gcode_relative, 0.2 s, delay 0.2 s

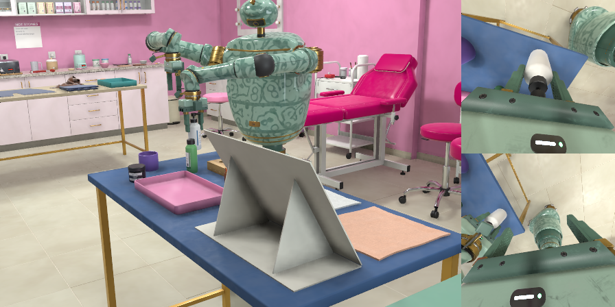R 415 -238 266, 0 0 -100, -51 -86 0, 110. L 495 -71 123, 1 1 -100, -94 33 -1, 51. Base. Camera 2075 1253 527, -79 -57 -24, -58 81 -3

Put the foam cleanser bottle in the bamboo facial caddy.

T2 G91 G1 X-12.3 Y25.8 Z4.3 A-0.6 B0.2 C14.5 S41.5
